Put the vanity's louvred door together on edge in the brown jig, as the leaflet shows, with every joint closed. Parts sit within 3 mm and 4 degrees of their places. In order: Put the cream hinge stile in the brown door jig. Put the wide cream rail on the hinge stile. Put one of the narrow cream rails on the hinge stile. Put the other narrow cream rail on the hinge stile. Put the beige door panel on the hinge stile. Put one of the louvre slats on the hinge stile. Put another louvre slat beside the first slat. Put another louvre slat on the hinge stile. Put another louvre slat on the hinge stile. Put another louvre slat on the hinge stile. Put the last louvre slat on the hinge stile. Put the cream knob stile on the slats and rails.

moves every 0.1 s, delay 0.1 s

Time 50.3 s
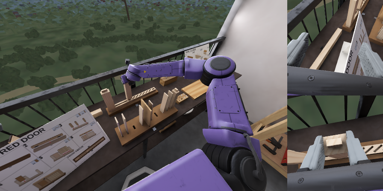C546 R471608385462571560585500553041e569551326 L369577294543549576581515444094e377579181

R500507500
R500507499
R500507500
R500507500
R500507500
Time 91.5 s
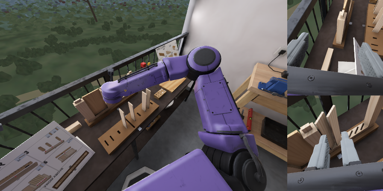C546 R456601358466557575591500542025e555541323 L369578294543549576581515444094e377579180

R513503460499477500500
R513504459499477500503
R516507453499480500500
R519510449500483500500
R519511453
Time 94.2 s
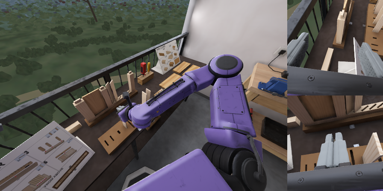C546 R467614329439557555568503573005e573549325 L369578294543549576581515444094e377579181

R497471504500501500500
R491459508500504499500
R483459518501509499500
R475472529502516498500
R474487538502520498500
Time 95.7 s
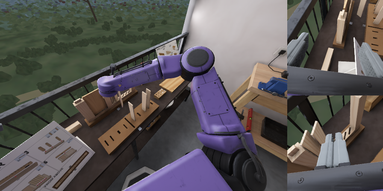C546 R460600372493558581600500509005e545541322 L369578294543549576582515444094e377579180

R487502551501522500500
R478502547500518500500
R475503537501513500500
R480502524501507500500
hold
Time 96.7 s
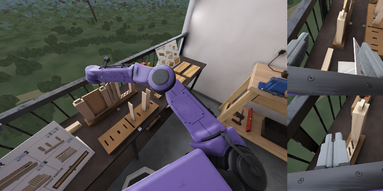C546 R452601393516557580598500481005e519555318 L369578294543549576581515444094e377579180

R500501501
R500503501
R500506501
R500507501
R500507501
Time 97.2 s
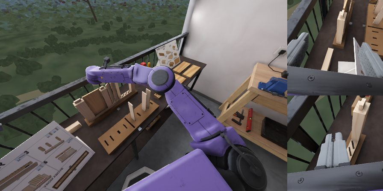C546 R452603394516557580598500481005e519556318 L369578294543549576581515444094e377579180

R500507500
R501507500
R501508499
R501508500
R500508500
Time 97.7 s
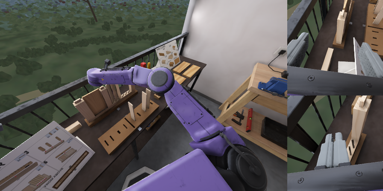C546 R452605394516557580598500481005e519557318 L369578294543549576581515444094e377579181

R500507500
R500506500
R500505500
hold
R500502500
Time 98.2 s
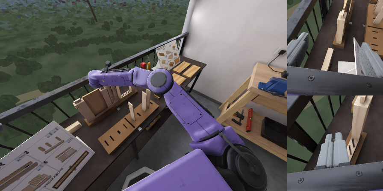C546 R452608394516557580598500481005e519558319 L369578294543549576581515444094e377579181

hold
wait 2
R500501500500500500510
R500501500500500500508
hold
hold
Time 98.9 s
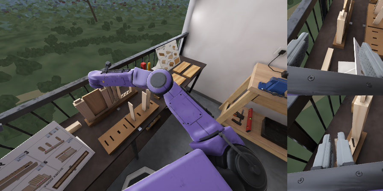C546 R452608394516557580598500481013e519558319 L369578294543549576581515444094e377579180

R501497500
R501486499
R502476498500498500500
R506474490500492500503
R511480481500486500504
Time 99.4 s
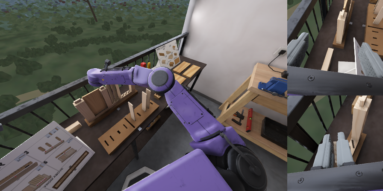C546 R452603393514557581599500483016e522554319 L369578294543549576581515444094e378579180

R515489473500481500500
R517496469500478500500
R518501468499477499500
R517503467499477499504
R516503466499477499500
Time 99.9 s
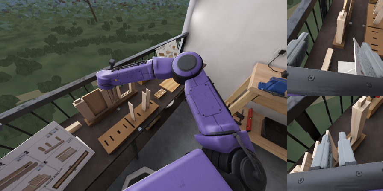C546 R458600382492557582600499510021e539546323 L369578294543549576581515444094e377579180

R516504465500477499500
R517504465500477499500
R517504466500477499504
R517504466499477500500e550501497
R517503465500477500500e550504495
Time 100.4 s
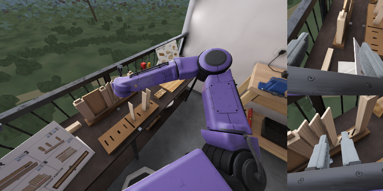C546 R464601368467557575591498541025e560543324 L369578294543549576581515444094e377579181

R517503464500476499500
R519505463500477499503
R522507459500479499500
R526511455499483499500
R525511458499489500500
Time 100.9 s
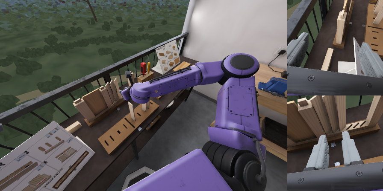C546 R473604351444557560572497569028e584547320 L369578294543549576581515444094e377579180

R520510466
R512507479
hold
hold
hold
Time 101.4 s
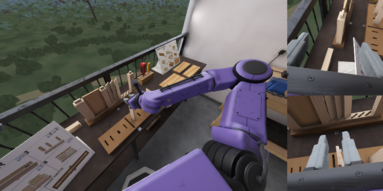C546 R479606342441557557569498573028e591550318 L369578294543549576581515444094e377579181

hold
R501500500
R501504500
R501511500
R500518500
R500522500
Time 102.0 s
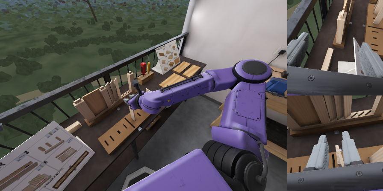C546 R479607342441557557569498573028e591550318 L369578294543549576581515444094e377579181

R501519500
R501513500500499500500
hold
hold
hold
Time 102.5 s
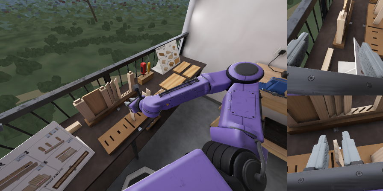C546 R479614342441557557568498573028e589553320 L369578294543549576581515444094e377579180

hold
R500500500500500500472
hold
hold
hold
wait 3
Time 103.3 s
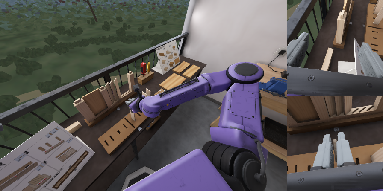C546 R479614342441557557568498573005e589553320 L369578294543549576581515444094e377579180

hold
R500494500
R500485500
R497471503500502500500
R492458509500505501500
R485459520499510501500
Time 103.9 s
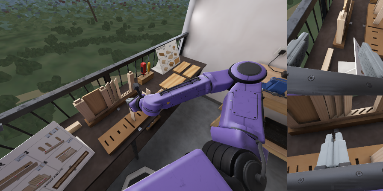C546 R479610342441557557568498573005e590551319 L369578294543549576581515444094e377579180

R478472533499515502500
R477487542499520501500
R482496545500523501500
R488499545500524501500
R493499543501524501500
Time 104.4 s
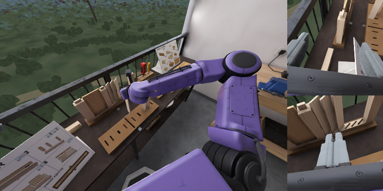C546 R471600357456558569584500554005e574543322 L369578294543549576582515444094e378579180

R495500542501524500500
R495500541501524500500
R495500541500524500500
R495501541500524500500
R496500541500524500500
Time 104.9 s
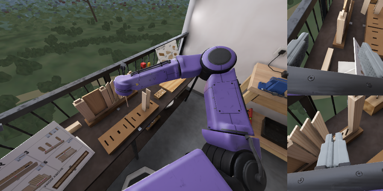C546 R468600372479558579597500526005e560542324 L369578294543549576582515444094e377579180

R496501540501524500500
R491500542501523500500
R481501544501522500500
R474501542501518500500
R473502534501513500500
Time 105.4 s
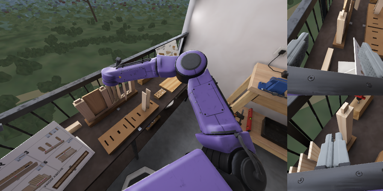C546 R465600390506558581600500492005e539546323 L369578294543549576582515444094e377579181

R479502522501507501500
R489501511501503501500
R497500505
hold
hold
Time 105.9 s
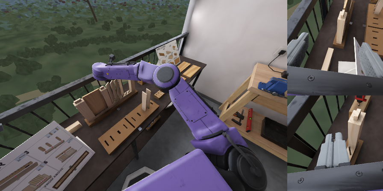C546 R458601399516558580598500480005e524554321 L369578294543549576581515444094e377579181

hold
hold
R501502500
R502504501
R502506501
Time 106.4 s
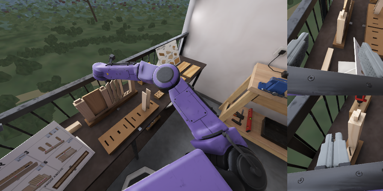C546 R458601400516557580598500481005e524555321 L369578294543549576581515444094e378579181

R501507501
R500507500
R500507500
R500507500
R500507500
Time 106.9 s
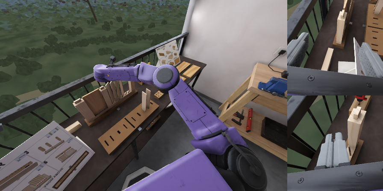C546 R458604400516557580598500480005e524556321 L369578294543549576581515444094e377579180

R500507500
R500507500
R500508500
R500507500
R501506500
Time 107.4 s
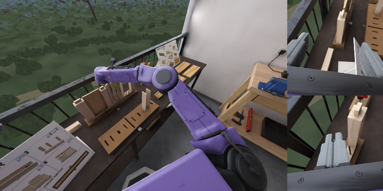C546 R458607400516558580598500481005e524557321 L369578294543549576581515444094e377579180

hold
hold
R500501500
hold
hold
R500501500500500500510
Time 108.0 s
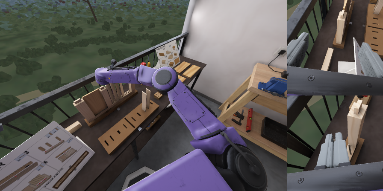C546 R458608400516557580598500481005e523558321 L369578294543549576581515444094e377579181

R500501500500500500508
hold
hold
R501497500
R501486499
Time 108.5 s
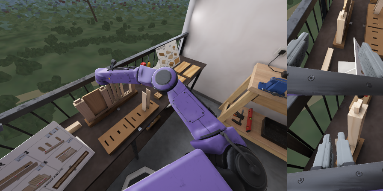C546 R458608400516557580598500481013e523558321 L369578294543549576581515444094e377579180

R503476498500498500500
R509474493500492500503
R517480488500486500504
R523489483500481500500
R526497480499478500500
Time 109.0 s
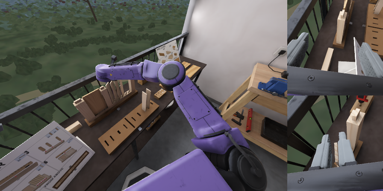C546 R460601398510557581599500488017e531552323 L369578294543549576581514444094e378579181

R526502478499477500500
R526503477499477500504
R525503476500477500500
R526504476500477500500
R526504476499477500500
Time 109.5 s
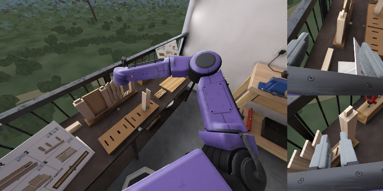C546 R470601389484557580598500519021e557546326 L369578294543549576581515444094e377579180

R526504476499476500504
R526503476499476500500
R526504475500476500500
R526504475500477500500
R528505474500477500503
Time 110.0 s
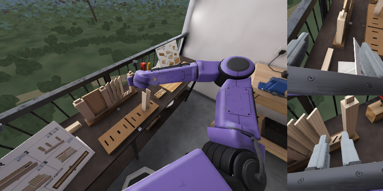C546 R481602379459557571586500550025e583550322 L369578294543549576581515444094e377579180

R533507471499480500500
R539510468499483500500
R536511470
R529511475500494500500
R518507485
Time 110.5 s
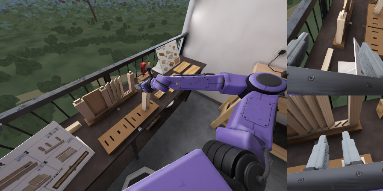C546 R495604367442557558570500571028e606559310 L369578294543549576581515444094e377579180

hold
R502502498499500500500
hold
hold
R501500500
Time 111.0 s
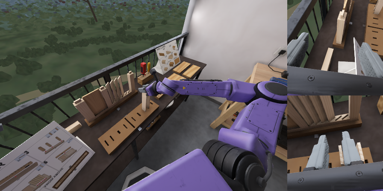C546 R499606363440557556569500573028e611563306 L369578294543549576581515444094e377579180

R502504501
R502511502499500501500
R503518503
R503522503499500502500
R503520502499500502500
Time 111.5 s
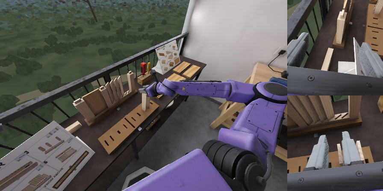C546 R500610364440557556569501573028e611565306 L369578294543549576581515444094e377579180

hold
hold
hold
hold
R500500500500500500472
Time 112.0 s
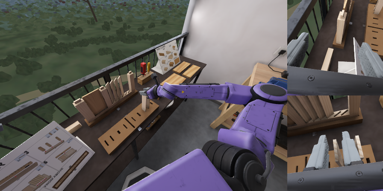C546 R500614364439557555569503573028e611566306 L369578294543549576581515444094e377579180

hold
hold
hold
R500495500
R500485500
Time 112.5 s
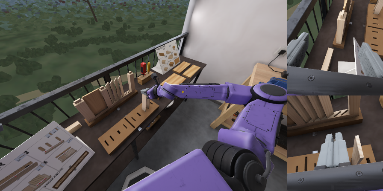C546 R500614364439557555569503573005e611566306 L369578294543549576581515444094e377579180

R497471503500501500500
R491458508501504499500
R482460517501509499500
R471472526502516498500
R466487531501520498500
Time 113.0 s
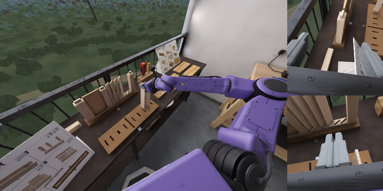C546 R497602368443557559573502569005e608561308 L369578294543549576581515444094e377579181

R467495531501523499500
R473498529501524500500
R478500527501524500500
R481499526501524500500
R481500526501524500500
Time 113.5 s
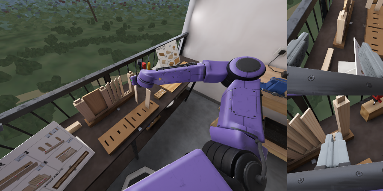C546 R485600380466558574591500542005e586548320 L369578294543549576582515444094e377579180

R481500526501525501500
R480500526501525500500
R481500525501524500500
R481500525500524500500
R478500527500523500500
